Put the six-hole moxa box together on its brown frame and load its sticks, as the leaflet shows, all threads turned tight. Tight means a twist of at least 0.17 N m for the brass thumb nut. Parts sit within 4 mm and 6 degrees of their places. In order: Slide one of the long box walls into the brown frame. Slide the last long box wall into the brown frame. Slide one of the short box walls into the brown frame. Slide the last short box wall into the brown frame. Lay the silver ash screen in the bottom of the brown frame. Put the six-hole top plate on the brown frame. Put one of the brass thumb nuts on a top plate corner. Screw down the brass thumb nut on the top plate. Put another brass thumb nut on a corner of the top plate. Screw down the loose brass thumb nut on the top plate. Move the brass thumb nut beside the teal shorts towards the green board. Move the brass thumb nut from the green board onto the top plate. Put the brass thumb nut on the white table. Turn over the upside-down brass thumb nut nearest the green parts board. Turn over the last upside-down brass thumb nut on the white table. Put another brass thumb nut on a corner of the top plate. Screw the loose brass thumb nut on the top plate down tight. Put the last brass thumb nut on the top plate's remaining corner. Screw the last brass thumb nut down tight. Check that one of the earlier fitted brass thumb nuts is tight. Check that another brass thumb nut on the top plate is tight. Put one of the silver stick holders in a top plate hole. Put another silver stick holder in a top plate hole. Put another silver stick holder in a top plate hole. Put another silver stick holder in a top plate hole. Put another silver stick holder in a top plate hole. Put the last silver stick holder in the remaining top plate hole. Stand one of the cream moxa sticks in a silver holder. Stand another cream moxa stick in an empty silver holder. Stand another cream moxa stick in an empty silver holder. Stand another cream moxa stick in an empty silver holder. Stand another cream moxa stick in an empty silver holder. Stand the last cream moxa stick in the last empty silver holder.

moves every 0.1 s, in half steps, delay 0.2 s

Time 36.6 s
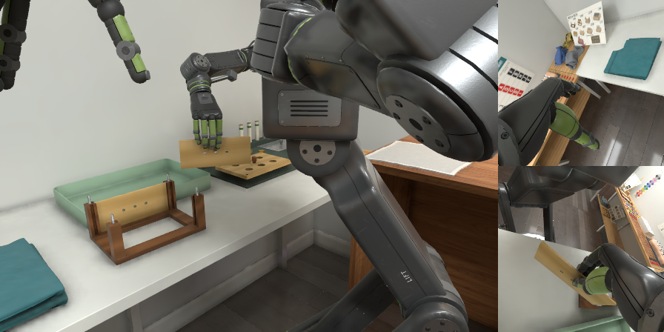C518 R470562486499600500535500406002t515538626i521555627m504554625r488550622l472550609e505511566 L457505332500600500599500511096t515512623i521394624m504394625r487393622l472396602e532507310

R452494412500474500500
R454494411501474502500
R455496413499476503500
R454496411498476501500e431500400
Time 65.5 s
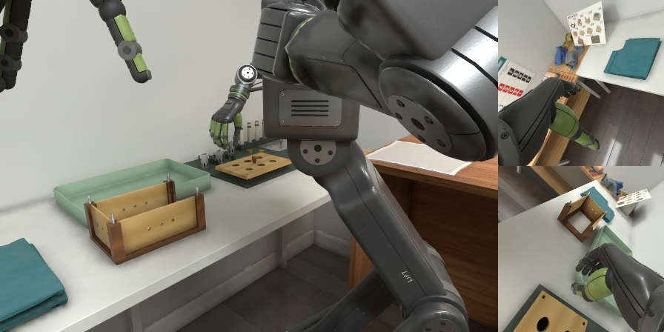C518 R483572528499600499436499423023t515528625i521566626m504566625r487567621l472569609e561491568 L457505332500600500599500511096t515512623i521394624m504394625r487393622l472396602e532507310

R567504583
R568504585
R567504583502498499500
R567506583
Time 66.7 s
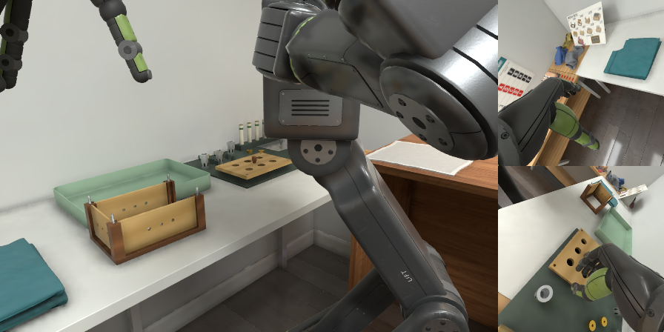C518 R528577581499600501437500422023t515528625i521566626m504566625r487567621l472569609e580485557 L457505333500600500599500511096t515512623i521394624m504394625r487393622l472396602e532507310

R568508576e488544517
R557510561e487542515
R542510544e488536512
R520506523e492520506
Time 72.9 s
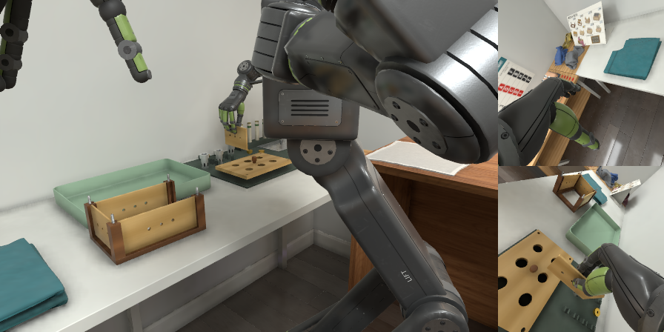C518 R480571570499600500437499423002t515537625i521555627m504553624r488549622l472550609e561501569 L457505333500600500599500511096t515512623i521394624m504394625r487393622l472396602e532507310

R454488407m500500501
R458488405
R461488403498502501500
R465488401
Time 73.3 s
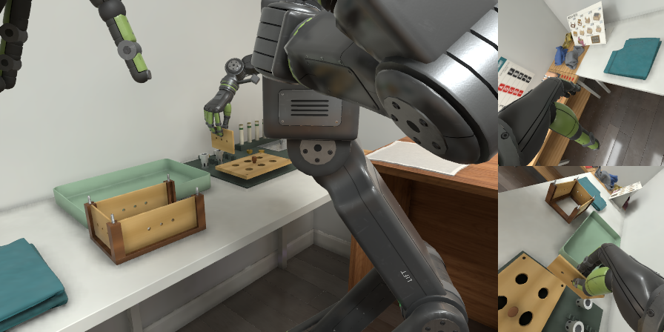C518 R469568549499600500436499423002t515537625i521555627m504554625r488549622l472550609e556501570 L457505333500600500599500511096t515512623i521394624m504394625r487393622l472396602e532507310

R467490400
R470490399
R472490398e436504507
R473490400e427500505
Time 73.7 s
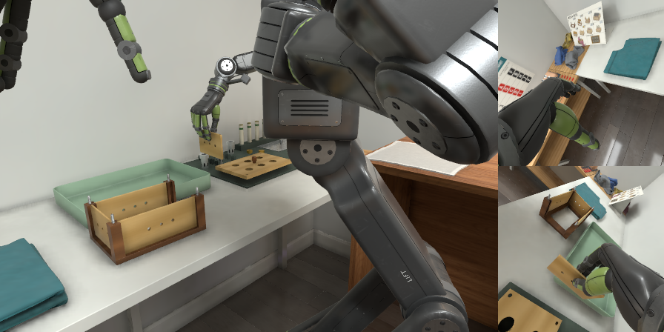C518 R462566527499600499436499423002t515537625i521555627m504554625r488549622l472550609e547503572 L457505333500600500599500511096t515512623i521394624m504394625r487393622l472396602e532507310

R475490399
R478492401
R480490401498502501500
R481492398
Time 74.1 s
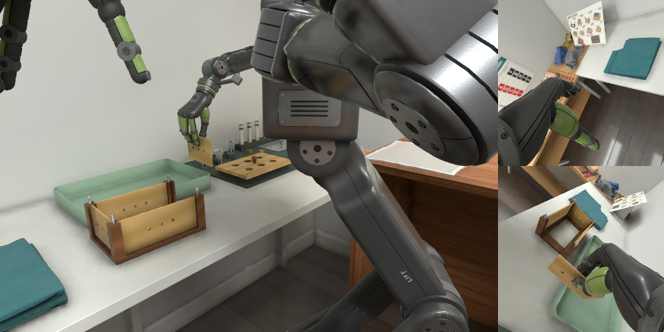C518 R457564504499600499436498423002t515537625i521555627m504554625r488549622l472550609e530504573 L457505332500600500599500511096t515512623i521394624m504394625r487393622l472396602e531508310

R482492400
R484494399
R486496402500502500500e398510452
R489496419e414504453
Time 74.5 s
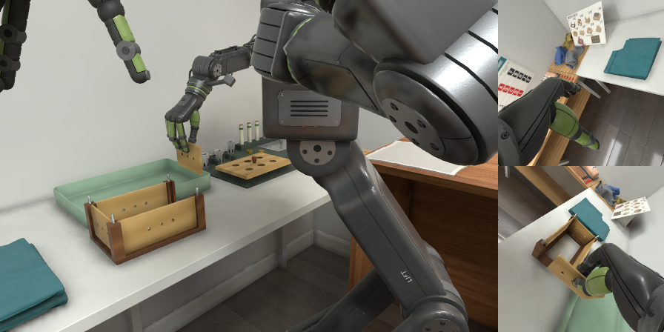C518 R453562481499600498436498423002t515537625i521555627m504554625r488549622l472550609e509506568 L457505332500600500599500511096t515512623i521394624m504394625r487393622l472396602e531507310

R492498444 Le507496501
R498498470
hold
hold
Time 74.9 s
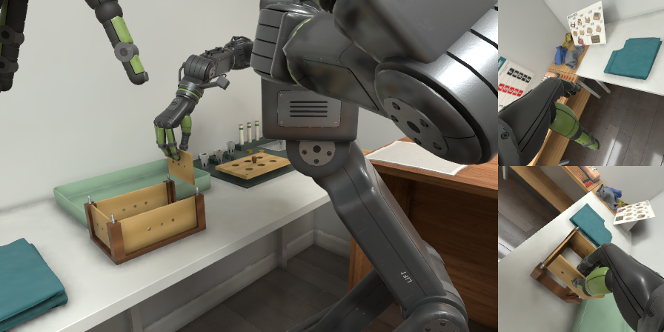C518 R451562464500600498435499424002t515537625i521555627m504554625r488549622l472550609e489507557 L457506332500600500599500511096t515512623i521394624m504394625r487393622l472396602e532507310

hold
hold
hold
R502500504
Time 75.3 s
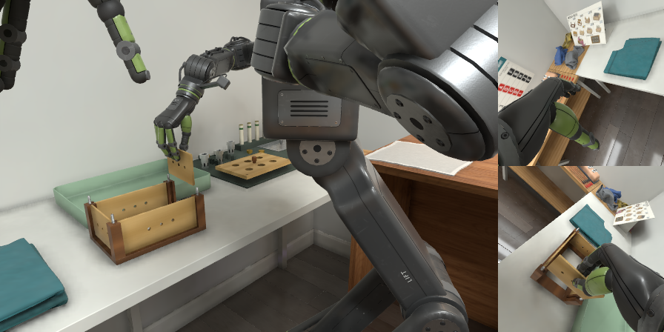C518 R451562465499600498435498424002t515537625i521555627m504554625r488549622l472550609e489508557 L457505332500600500599500511096t515512623i521394624m504394625r487393622l472396602e532507310

hold
hold
hold
hold
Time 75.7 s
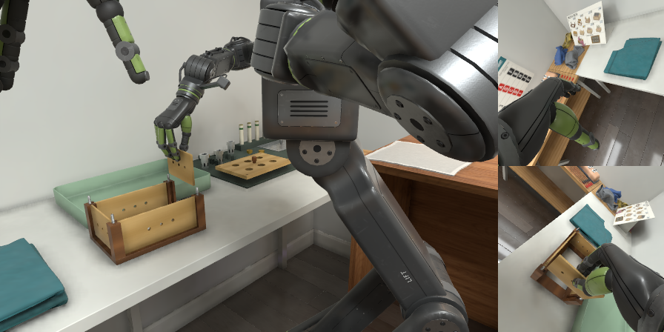C518 R451562465499600498435498424002t515537625i521555627m504554625r488549622l472550609e490508558 L457505332500600500599500511096t515512623i521394624m504394625r487393622l472396602e532507310

R503504501502498504500
R504512498505496506500
R504514498506496508500
R503512501506496508500
R503508501
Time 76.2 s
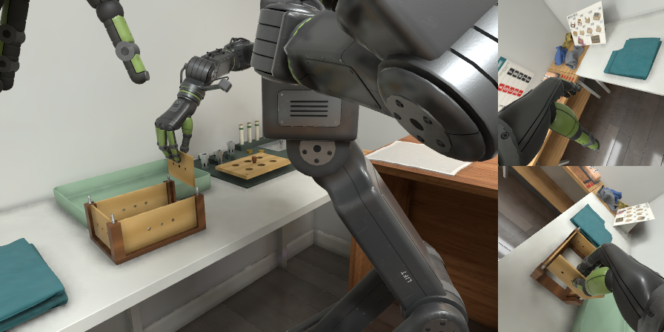C518 R452564465497600500437498423002t515537625i521555627m504554625r488549622l472550609e489508557 L457505332500600500599500511096t515512623i521394624m504394625r487393622l472396602e532507310

hold
hold
hold
R501508502
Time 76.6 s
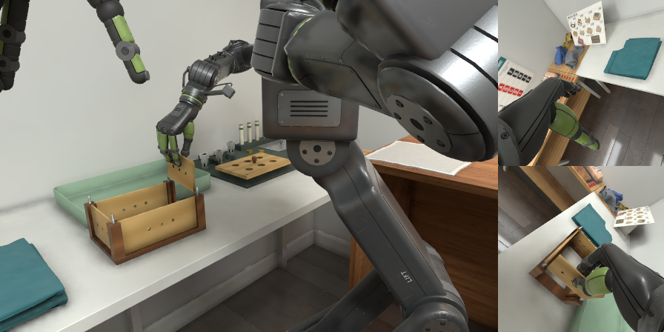C518 R452566464494600503438498422002t515537625i521555627m504554625r488549622l472550609e488510556 L457505332500600500599500511096t515512623i521394624m504394625r487393622l472396602e532507310

R501518502500498500500
R501514502
hold
hold
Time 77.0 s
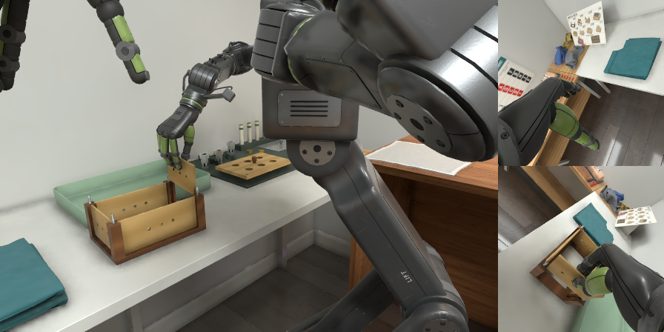C518 R452568464494600503439498421002t515537625i521555627m504554625r488549622l472550609e488511556 L457505332500600500599500511096t515512623i521394624m504394625r487393622l472396602e532507310

hold
R502498499
R502498499497500499500
R498502505492500493500
R494504510488500490500
R495502509492500493500
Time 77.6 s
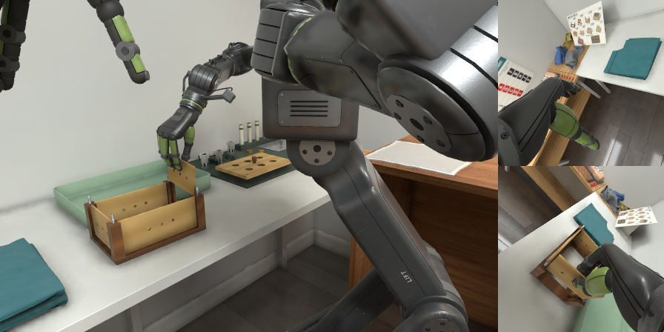C518 R452568464494600502439498421002t515537625i521555627m504554625r488549622l472550609e488512556 L457505332500600500599500511096t515512623i521394624m504394625r487393622l472396602e532507310

R498500505
hold
hold
R501514502
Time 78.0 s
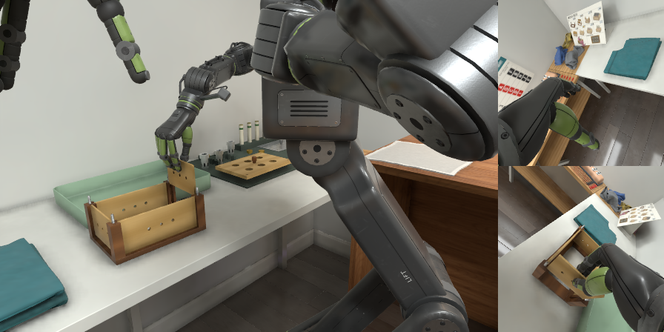C518 R451569465499600497439497421002t515537625i521555627m504554625r488549622l472550609e491511558 L457505332500600500599500511096t515512623i521394624m504394625r487393622l472396602e532507310

R501530502
R501542502
R501548502
R503552501
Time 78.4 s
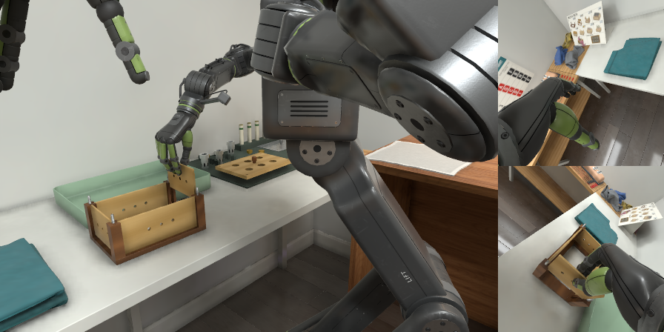C518 R451572465499600497439497421002t515537625i521555627m504554625r488549622l472550609e491514557 L457505332500600500599500511096t515512623i521394624m504394625r487393622l472396602e532507310

R501552502
R501544502
R501534502
R501516502
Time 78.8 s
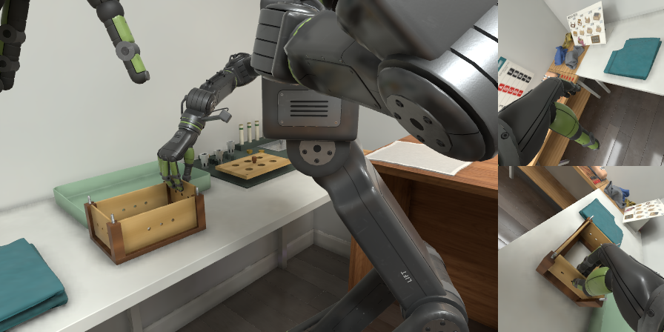C518 R451584465499600497438497421002t515537625i521555626m504554625r488549622l472550609e491520556 L457505332500600500599500511096t515512623i521394624m504394625r487393622l472396602e532507310

R501504502
hold
hold
R501498502t500504499i500497499r500499500
R501496502t501500500i500499500r500499500
